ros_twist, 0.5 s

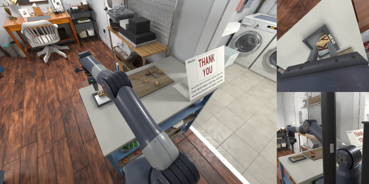R 656 304 110, 0 0 -100, 100 5 0, 35. Base. Head -12 47. Camera 20 138 687, 67 -14 -73, -21 -98 0

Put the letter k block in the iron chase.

twist: {linear: {x: -0.005, y: 0.036, z: -0.085}, angular: {x: 0.01, y: 0.00, z: 0.51}}
gripper: {position: 0.001}
cmd_vel: {linear: {x: 0.000, y: 0.000}, angular: {z: 0.000}}
head: {pan: 0.00, tilt: 0.00}
